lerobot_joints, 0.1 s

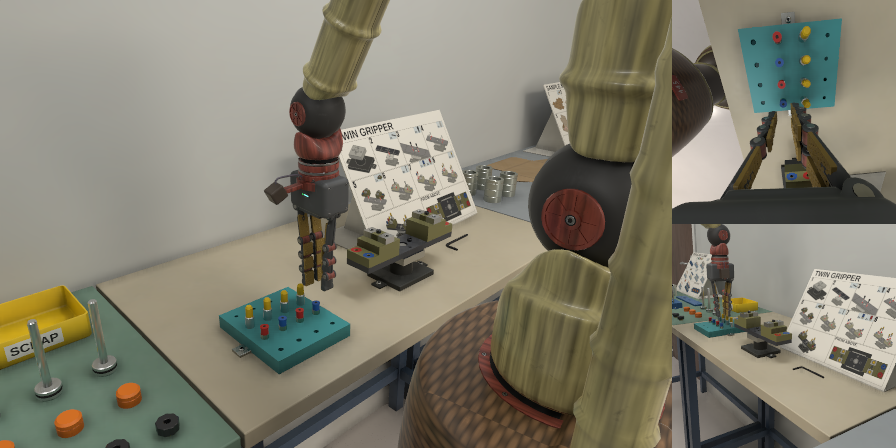R joints 12 0 40 109 -2 30 92, 445 -95 95, 0 -2 -100, 98 -22 0, 23. Torso joints 262. Camera -35 507 504, 55 -74 -38, -80 -60 1
{"j1.pos": 12.4, "j2.pos": 0.4, "j3.pos": 40.1, "j4.pos": 109.4, "j5.pos": -1.9, "j6.pos": 29.6, "j7.pos": 91.9, "grip.pos": 17, "t1.pos": 262.5}

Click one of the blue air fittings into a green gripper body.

{"j1.pos": 11.5, "j2.pos": 2.5, "j3.pos": 41.9, "j4.pos": 108.8, "j5.pos": -0.3, "j6.pos": 26.5, "j7.pos": 89.0, "grip.pos": 17, "t1.pos": 262.5}
